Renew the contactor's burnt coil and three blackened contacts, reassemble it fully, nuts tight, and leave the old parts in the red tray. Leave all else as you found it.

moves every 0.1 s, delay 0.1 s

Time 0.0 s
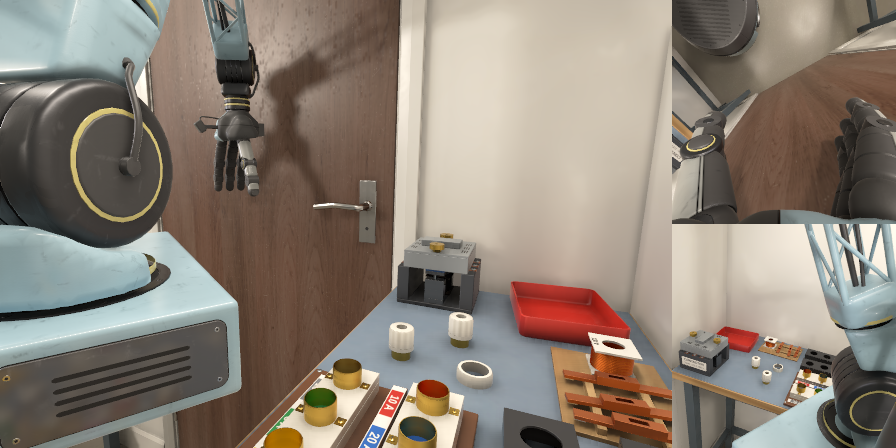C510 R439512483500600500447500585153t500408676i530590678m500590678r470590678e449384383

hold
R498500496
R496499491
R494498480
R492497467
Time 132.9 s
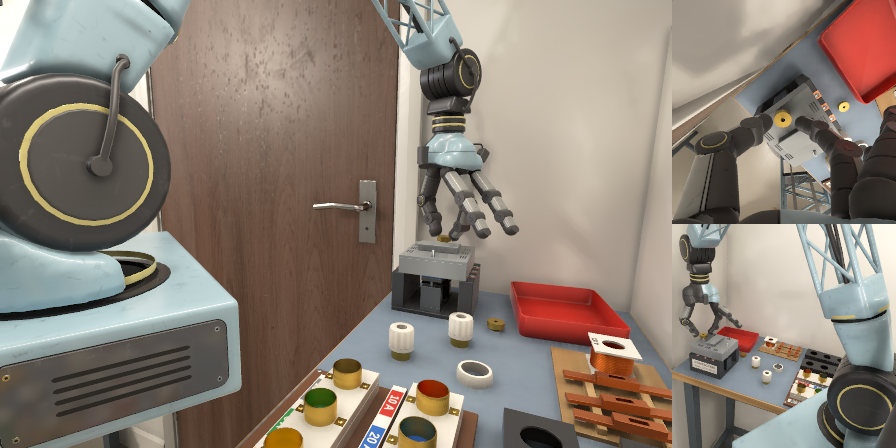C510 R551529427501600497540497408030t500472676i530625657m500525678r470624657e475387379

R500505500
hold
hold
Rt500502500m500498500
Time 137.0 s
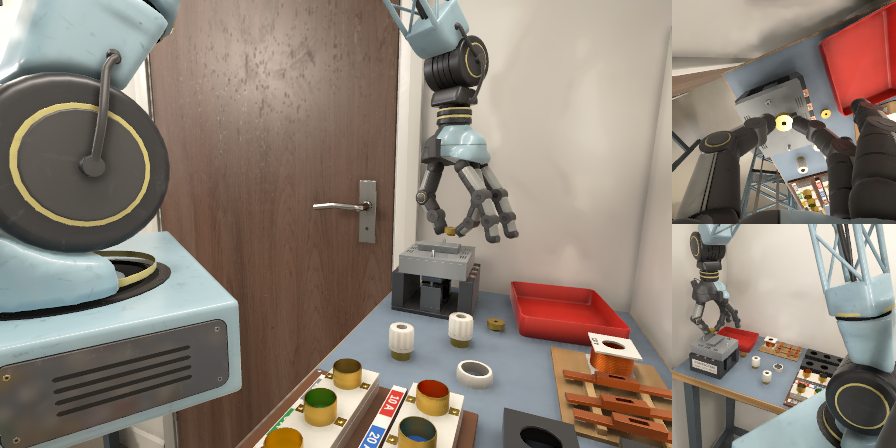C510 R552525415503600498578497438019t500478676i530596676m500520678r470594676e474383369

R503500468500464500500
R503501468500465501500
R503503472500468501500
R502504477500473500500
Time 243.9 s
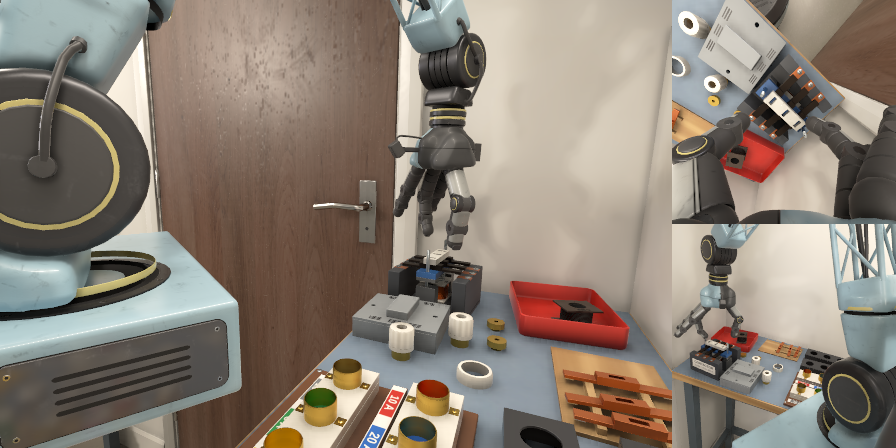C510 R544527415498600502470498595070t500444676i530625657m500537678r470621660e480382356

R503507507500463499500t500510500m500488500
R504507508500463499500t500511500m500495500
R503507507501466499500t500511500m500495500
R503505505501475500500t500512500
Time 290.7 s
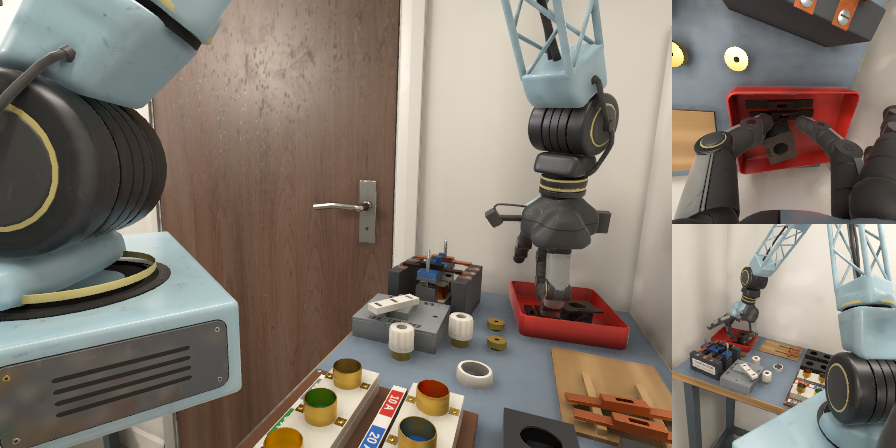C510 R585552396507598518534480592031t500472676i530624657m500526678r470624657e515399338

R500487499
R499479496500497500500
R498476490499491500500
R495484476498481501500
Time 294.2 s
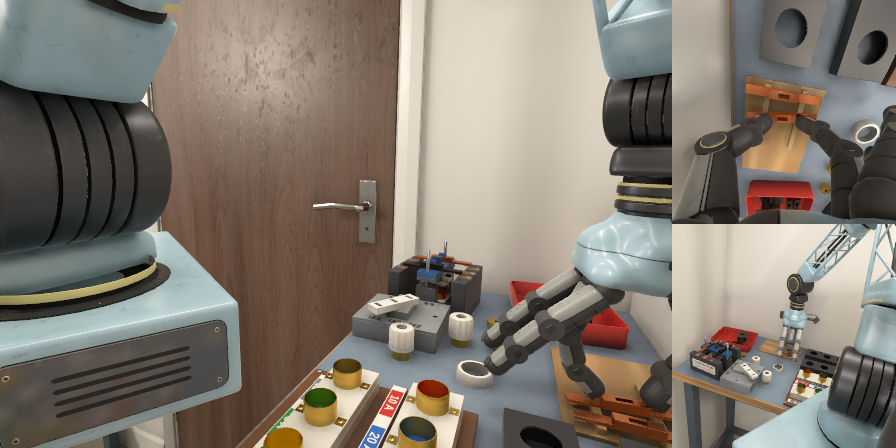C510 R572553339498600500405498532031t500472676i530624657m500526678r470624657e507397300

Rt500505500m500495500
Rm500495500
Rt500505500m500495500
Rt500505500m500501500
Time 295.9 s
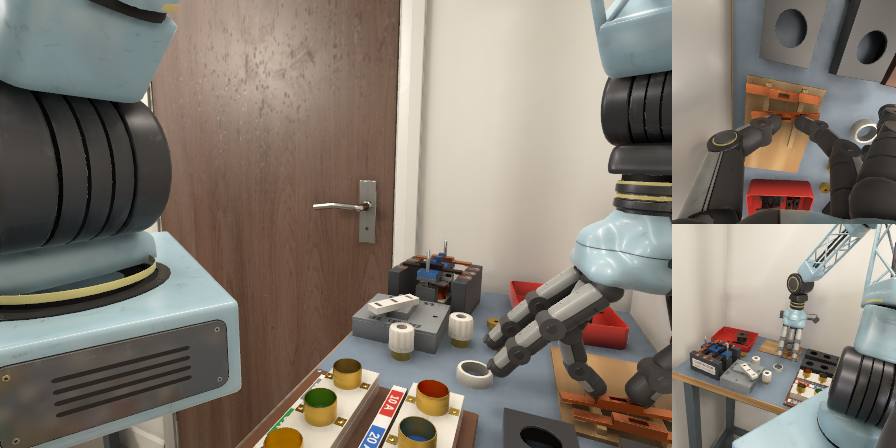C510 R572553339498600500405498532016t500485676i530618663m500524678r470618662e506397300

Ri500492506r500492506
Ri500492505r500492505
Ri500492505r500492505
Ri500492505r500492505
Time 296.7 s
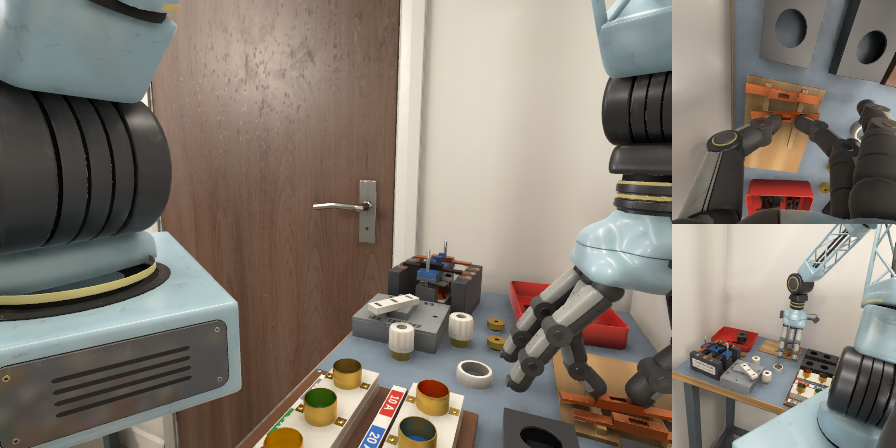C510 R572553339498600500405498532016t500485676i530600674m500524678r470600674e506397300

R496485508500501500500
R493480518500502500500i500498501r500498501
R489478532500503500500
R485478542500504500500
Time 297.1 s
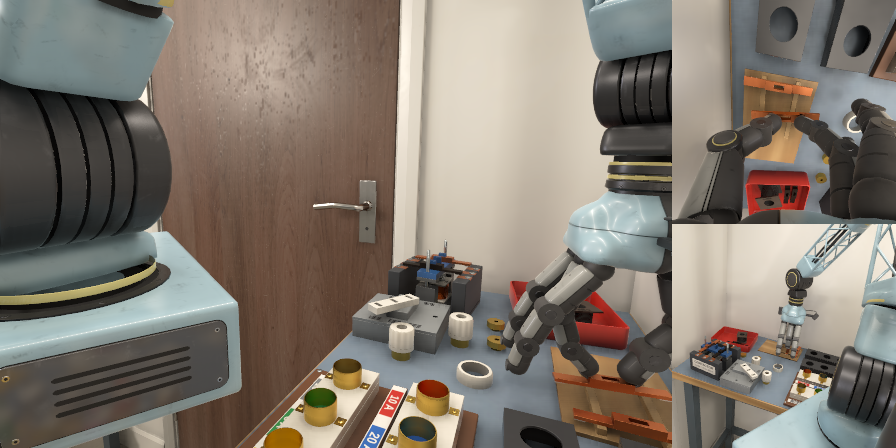C510 R570546344498600500406498534016t500485676i530596676m500524678r470595676e501392304

R482478547500504500500e487488522
R482477547500504500500
R483477547500505500500
R483477548500504500500
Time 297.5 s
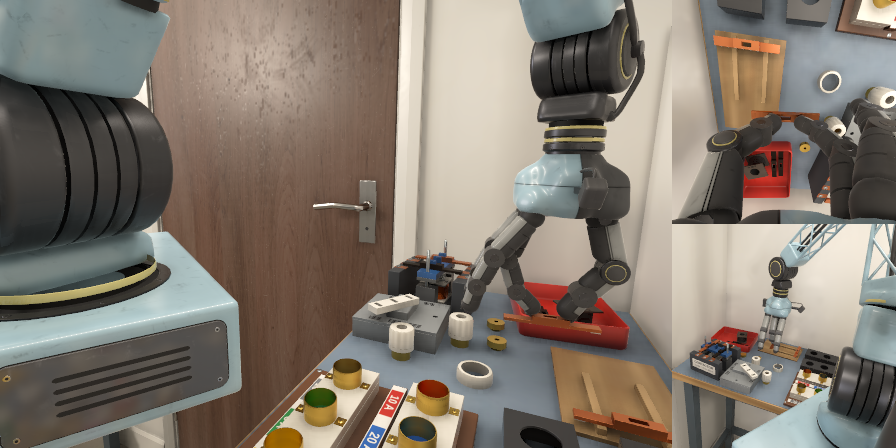C510 R563536364499600500408499540016t500485676i530595676m500524678r470595676e495387315

R483478548501504501500
R483480548501504501500
R483483548501504500500
R483486548500504500500
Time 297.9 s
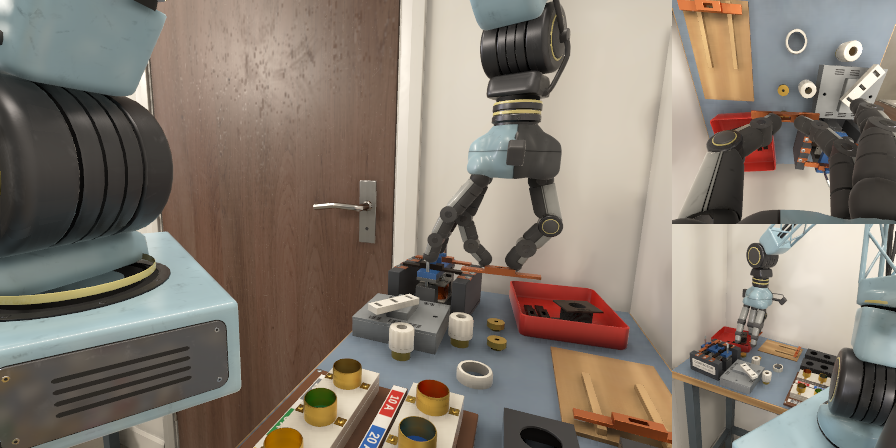C510 R555526387499600501411499546016t500485676i530595676m500524678r470595676e490384324

R484491543500504500500
R486496538501504501500
R487504536501504501500
R488511535501503500500
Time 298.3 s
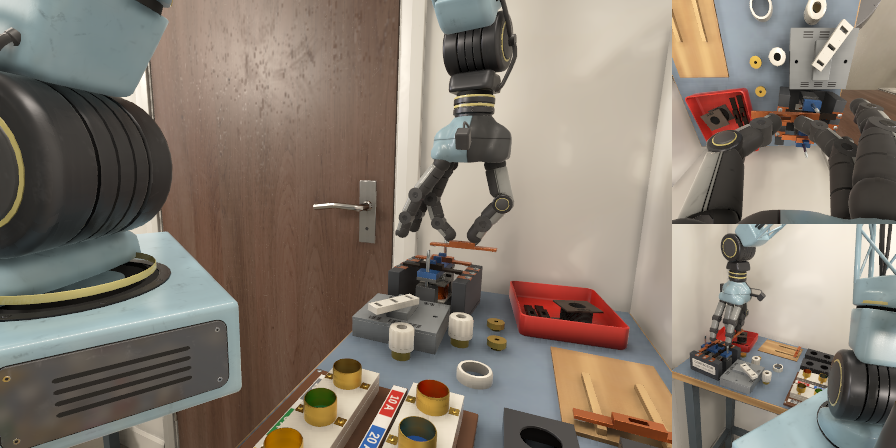C510 R548524404498600500414498552016t500485676i530595676m500524678r470595676e492385332

R490514531501502500500
R491512524501502500500
R494508515
R496505509500501500500
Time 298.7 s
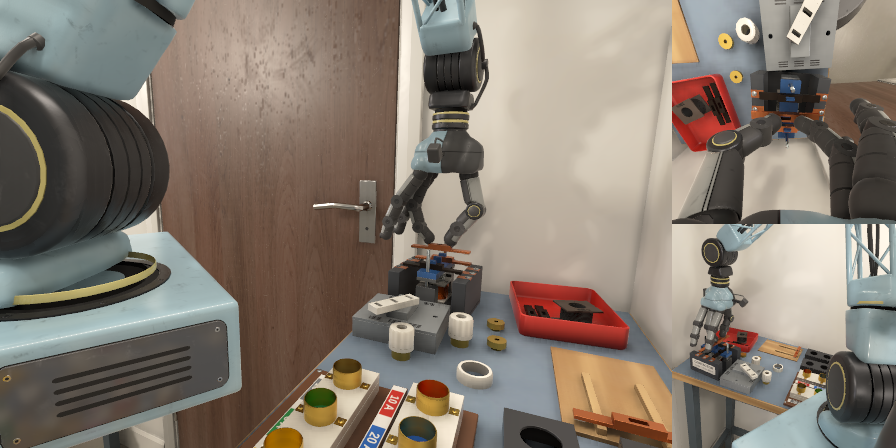C510 R545529415498600501416498554016t500485676i530595676m500524678r470595676e497387338

R498502504
hold
hold
hold
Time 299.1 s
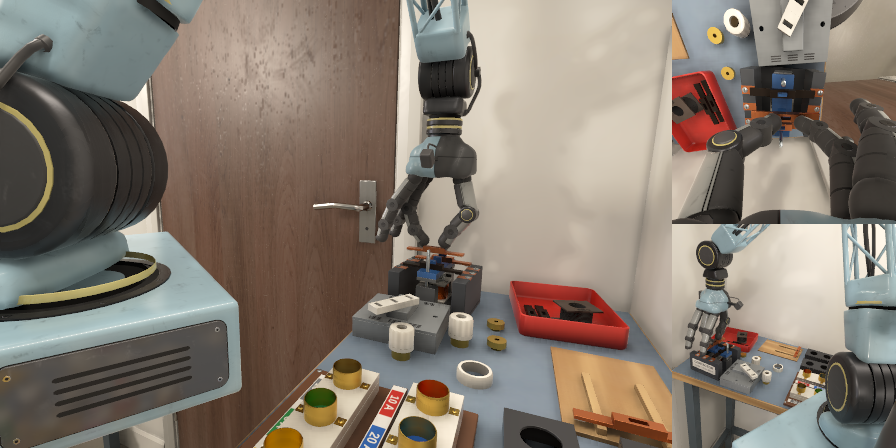C510 R544530416498600501416498555016t500485676i530595676m500524678r470595676e498388339

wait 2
R503501499501499500500
R505503498501498500500
R504508498
R501512500
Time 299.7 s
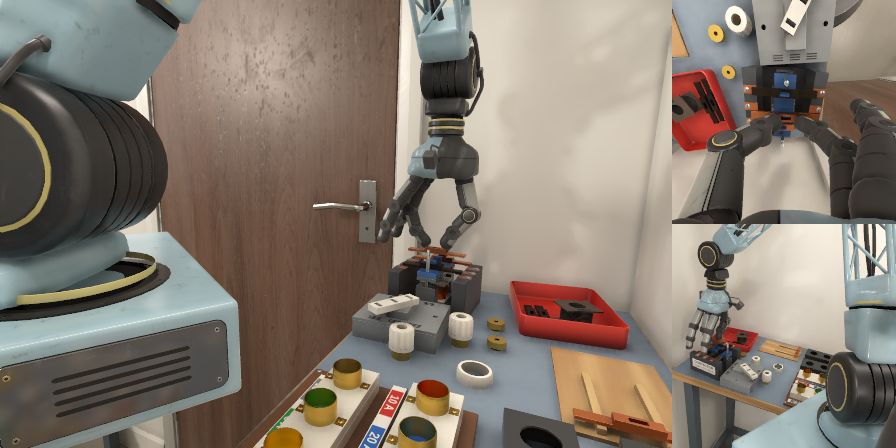C510 R545531416498600502415498553016t500485676i530595676m500524678r470595676e500389338

R500512501
R500509500
R500505500
hold
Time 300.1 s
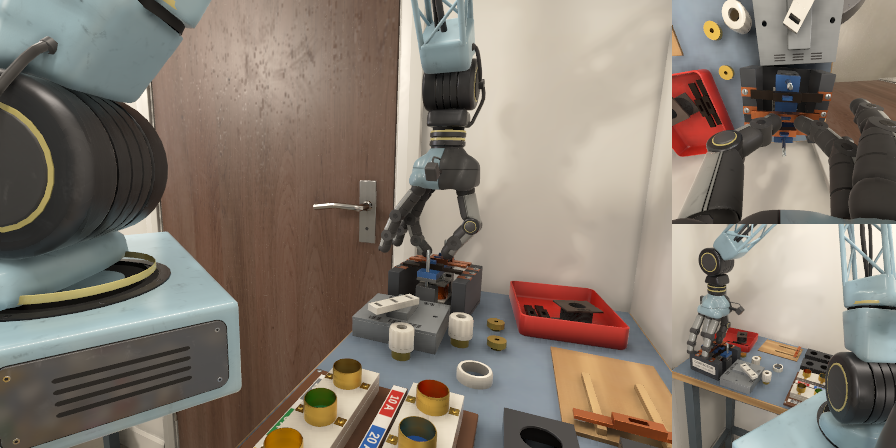C510 R545536416498600501415497553016t500485676i530595676m500524678r470595676e502390340

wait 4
Rt500511495i500503499m500480492r500503499
Rt500502498i500514492m500488496r500514492
Rt500491500i500521488m500498499r500522487
Rt500488500i500521487m500502500r500519488
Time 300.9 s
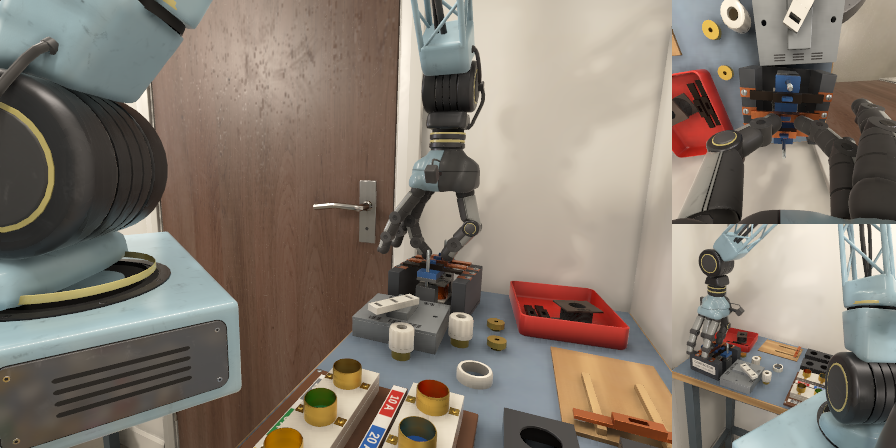C510 R545536416498600502415498553017t500483675i530607670m500523678r470607670e502390340

Rt500487500i500517487m500504500r500516489
Ri500510491r500510491
Rt500496500m500502500r500507494
Rt500499500
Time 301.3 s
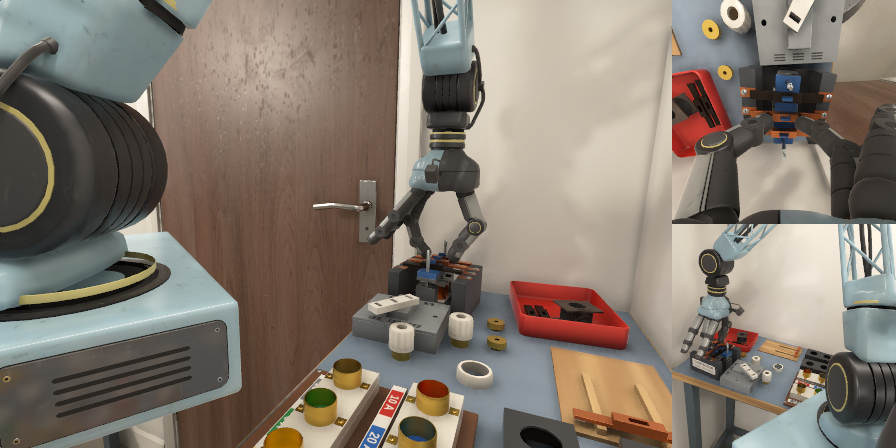C510 R545536416498600502415498553032t500471676i530619662m500526678r470622659e502390340

Rt500501500i500505496
hold
hold
R500493499i500504496
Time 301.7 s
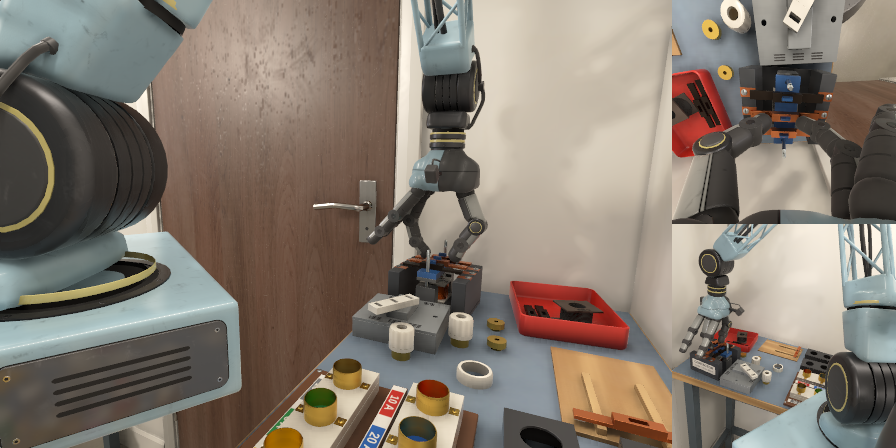C510 R545536416498600502415498553032t500472676i530622660m500526678r470625657e502390340

R498487498
R492486492500501500500
R487490486i500504496
R488495486
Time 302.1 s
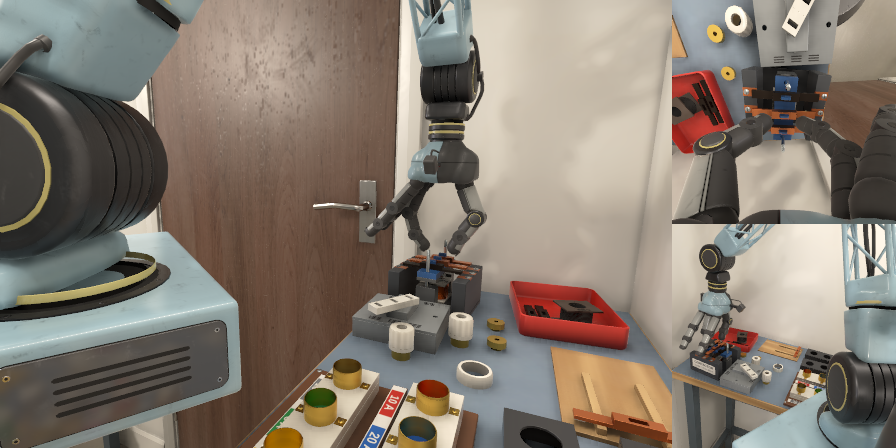C510 R543531414498600502416498554032t500472675i530621660m500527678r470625657e496386337

R491499490500501500500
R496500495
hold
R500500500
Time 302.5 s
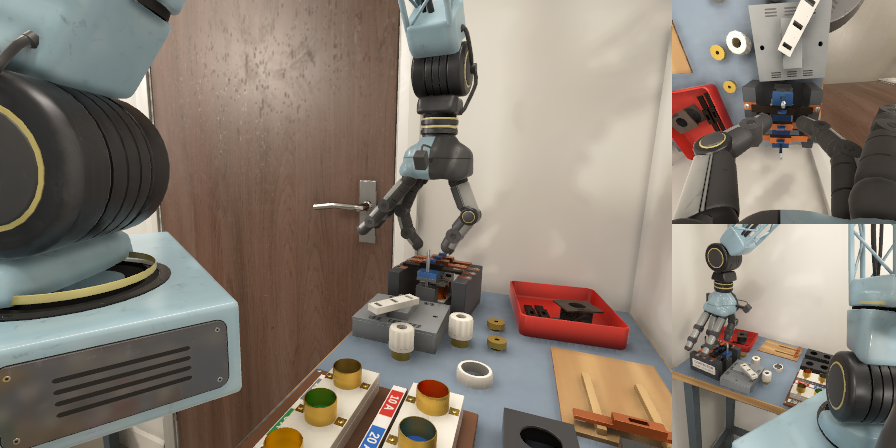C510 R540530410499600502416498555032t500472675i530622660m500526678r470625657e492385336

hold
hold
hold
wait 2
R500503500
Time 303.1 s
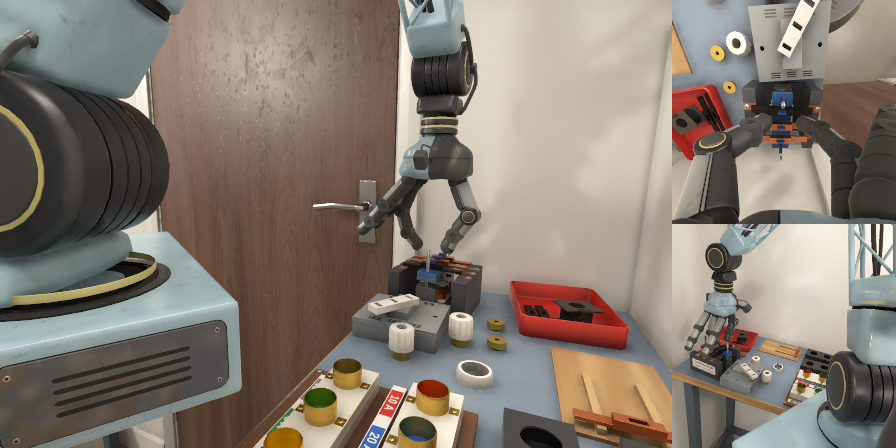C510 R540531410498600502416498555032t500472675i530622660m500526678r470625657e493385336

R500507500499499500500e508504500
R500511500
R500512500
R500510500
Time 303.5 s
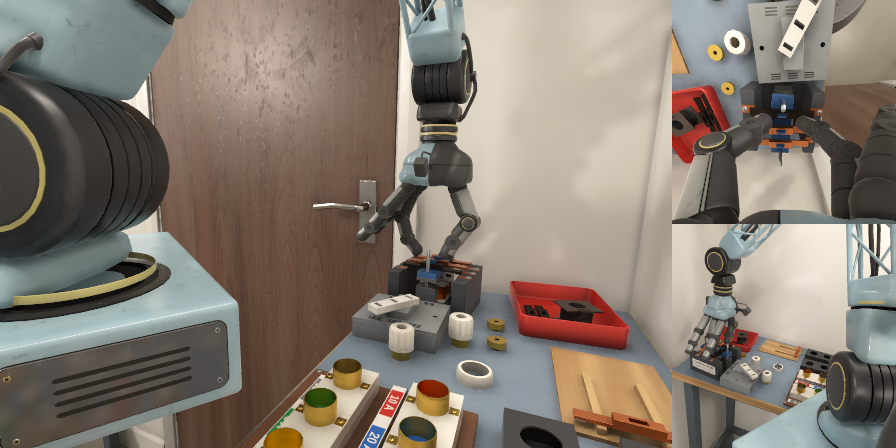C510 R540535410498600501416498554032t500472675i530622660m500526678r470625657e496387337

R500506500
R500503500
hold
hold
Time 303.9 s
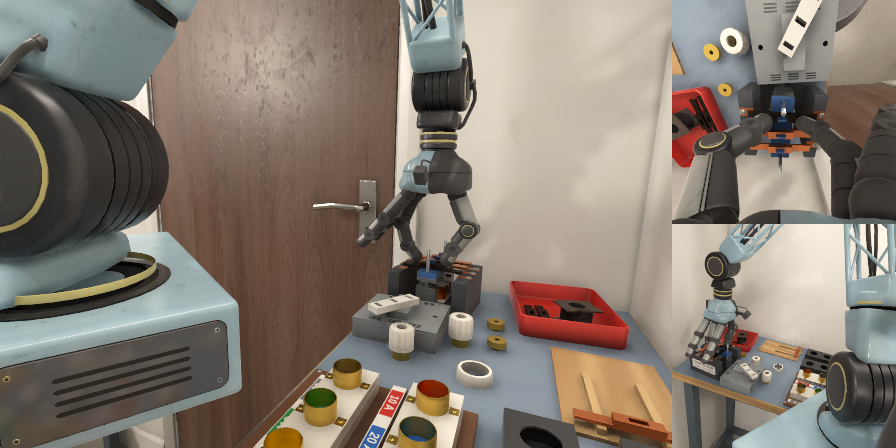C510 R540536410498600501416498554031t500472675i530622660m500526678r470625657e498387337

Rt500501500i500503497m500498500
Rt500504500m500495500
hold
Rt500504500m500495500
Rt500504500m500499500
Rt500504500
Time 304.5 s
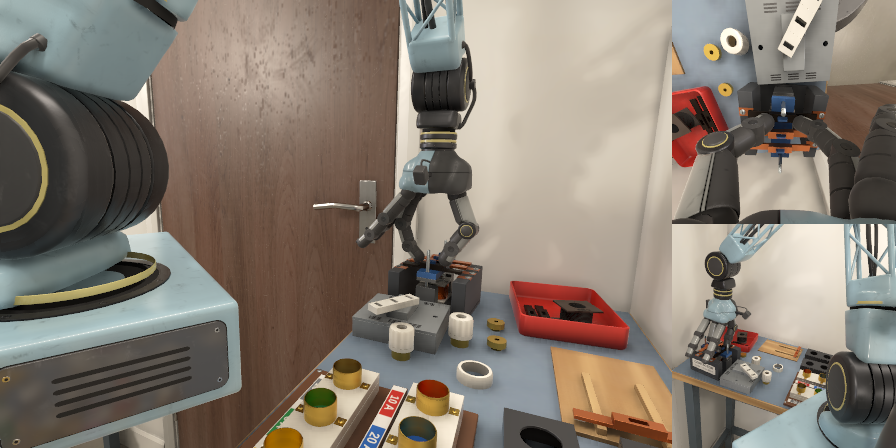C510 R540536410499600501416498554024t500475676i530621660m500522678r470625657e498387337

Rt500505500m500501500
Rt500505500
Rt500505500
Rt500505500
Rt500505500
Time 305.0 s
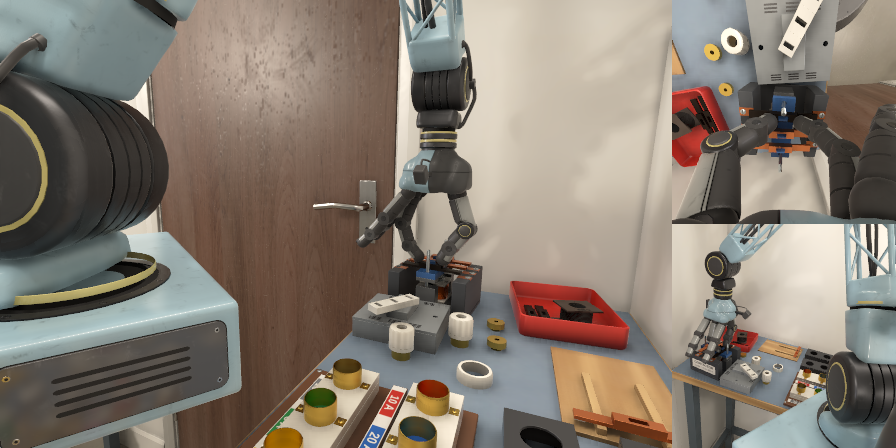C510 R540536410499600501416498554020t500481676i530621660m500523678r470625657e497387337

Rt500505500
Rt500502500m500496499
Rt500506497i500501499m500488496r500496504
Rt500511495i500497502m500481493r500493506
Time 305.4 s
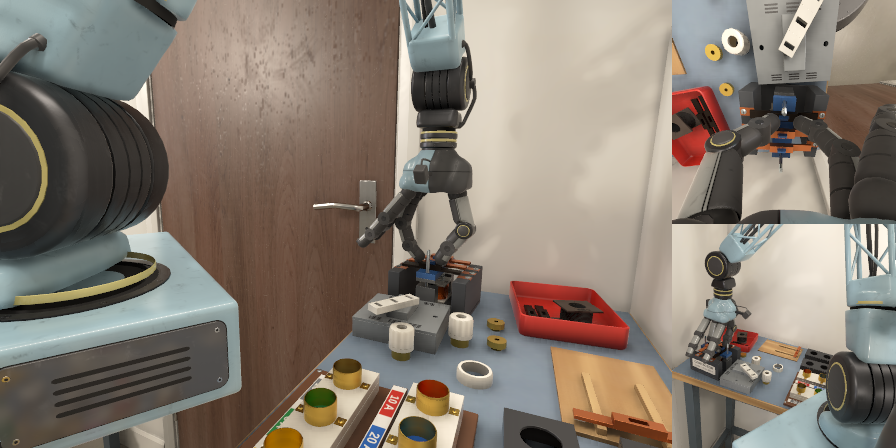C510 R540536410499600501416499554017t500482676i530621661m500522678r470624658e497387337

Rt500513494i500493505m500480492r500493506
Ri500493505m500480492r500492506
Ri500496503r500492506
Ri500499501r500492506
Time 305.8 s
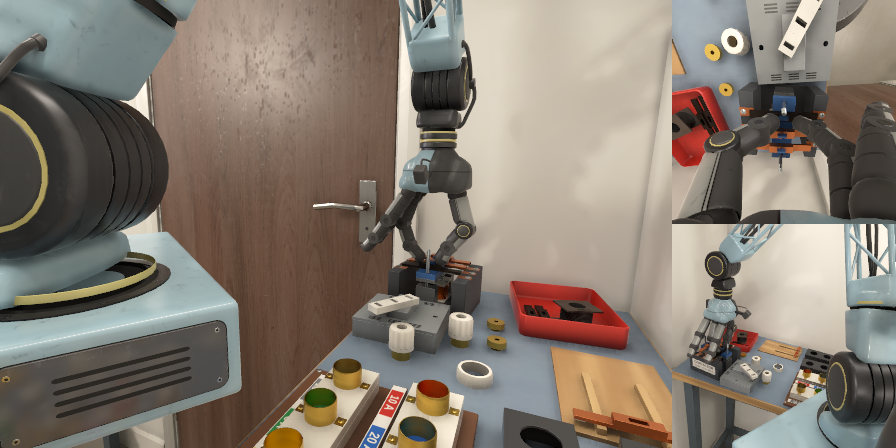C510 R540536410499600501416499554017t500482676i530608670m500522678r470615665e497387337

Rr500492505
Ri500501499r500492505
Rr500493504
Rr500493504
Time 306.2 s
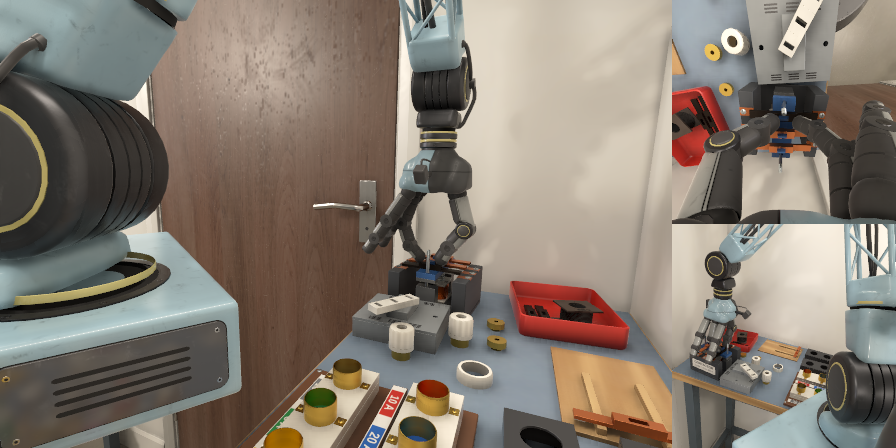C510 R540536410499600501416499554017t500482676i530608670m500522678r470605671e497387337

R500499500i500497502r500494503
R500496500i500495503r500495502
R499493500r500496502
R499488500i500498501r500496502
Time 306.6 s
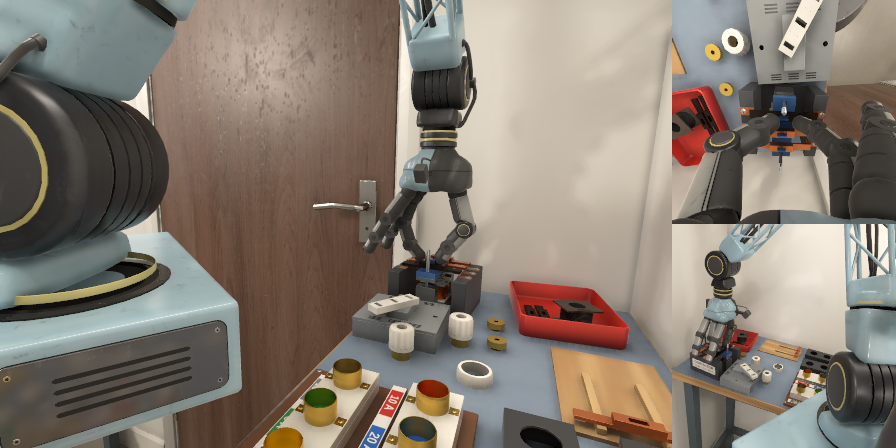C510 R540535410499600501416498554016t500482676i530604673m500522678r470598675e496387337

R502485500i500498501r500496502
R512483501
R524484501500501500500
R538490501i500498501
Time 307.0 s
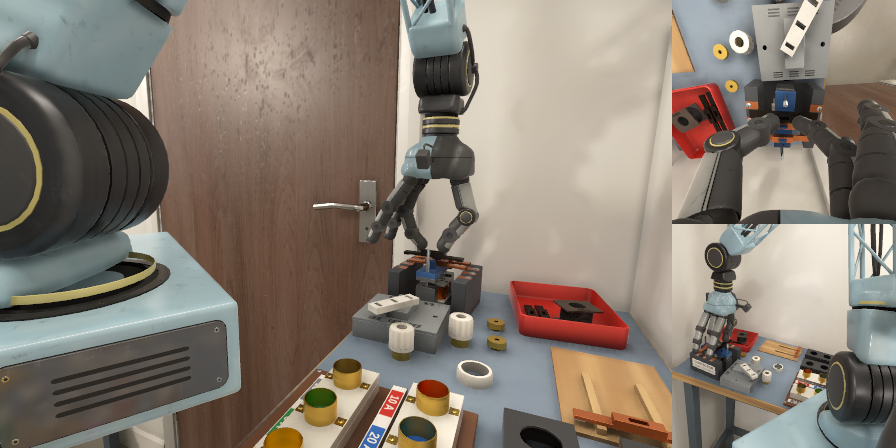C510 R545528410499600501416498554016t500482676i530602673m500522678r470595676e495386335

R549496501500501500500
R555500502500501500500
R556502502500501500500
R555506502500502499500i500498501
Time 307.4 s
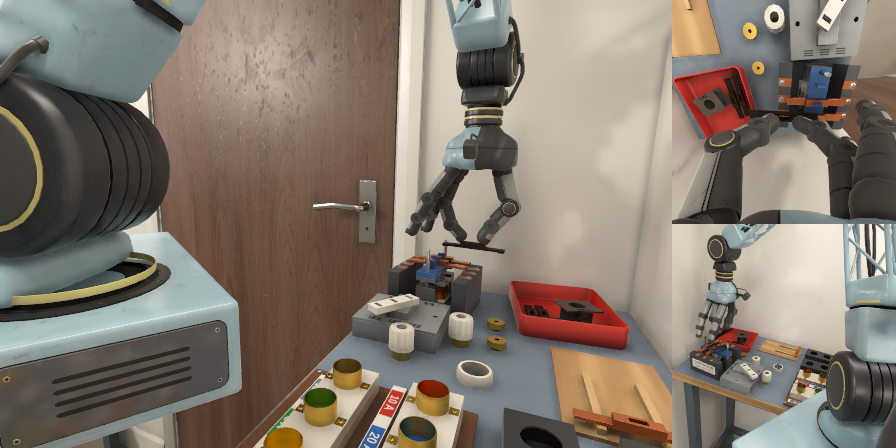C510 R567527411498600501417498555016t500482676i530601674m500522678r470595676e508394335

R554511502
R553517502500501499500
R549523501
R540528501500501499500
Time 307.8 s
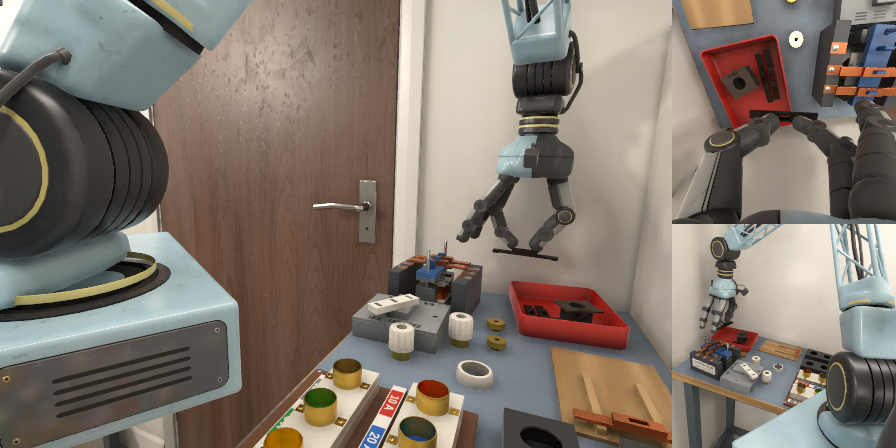C510 R587533412498600501418498557016t500482676i530600675m500522678r470595677e524406337

R529531502e527527504
R515530502
R505527501
R499519500
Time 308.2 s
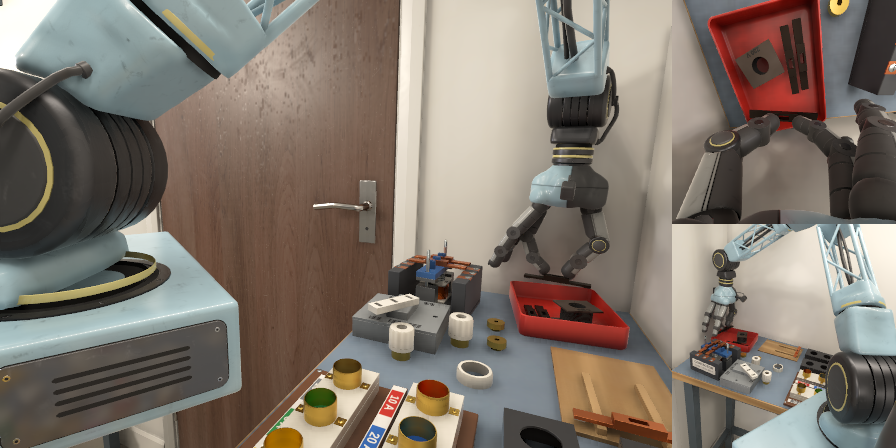C510 R598547412498600501418498557016t500482676i530599675m500522678r470595677e533416339

R499511500
R499505500
hold
R500500500
